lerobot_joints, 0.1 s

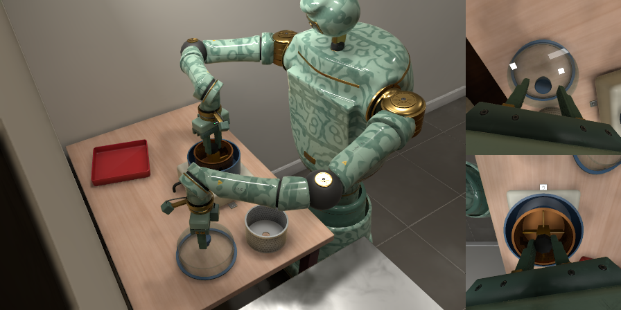R joints 101 36 -86 113 -127 115 117, 457 -126 931, -1 0 -100, 98 21 -1, 31. L joints 90 15 -80 61 112 -109 46, 620 104 849, 0 -1 -100, -56 -83 1, 56. Torso joints 245. Base. Camera 877 724 1695, -38 -66 -65, -85 52 -3
{"right_j1.pos": 100.7, "right_j2.pos": 35.7, "right_j3.pos": -85.5, "right_j4.pos": 112.8, "right_j5.pos": -127.4, "right_j6.pos": 115.2, "right_j7.pos": 116.8, "right_grip.pos": 28, "left_j1.pos": 89.7, "left_j2.pos": 14.6, "left_j3.pos": -80.0, "left_j4.pos": 61.3, "left_j5.pos": 111.7, "left_j6.pos": -109.1, "left_j7.pos": 46.5, "left_grip.pos": 51, "t1.pos": 245.4, "forward.pos": 0.0, "left.pos": 0.0, "turn_left.pos": 0.0}

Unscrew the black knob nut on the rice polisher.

{"right_j1.pos": 104.2, "right_j2.pos": 35.5, "right_j3.pos": -89.4, "right_j4.pos": 112.7, "right_j5.pos": -123.6, "right_j6.pos": 111.4, "right_j7.pos": 90.5, "right_grip.pos": 0, "left_j1.pos": 92.5, "left_j2.pos": 15.0, "left_j3.pos": -79.7, "left_j4.pos": 62.5, "left_j5.pos": 115.4, "left_j6.pos": -112.5, "left_j7.pos": 48.9, "left_grip.pos": 51, "t1.pos": 245.5, "forward.pos": 0.0, "left.pos": 0.0, "turn_left.pos": 0.0}
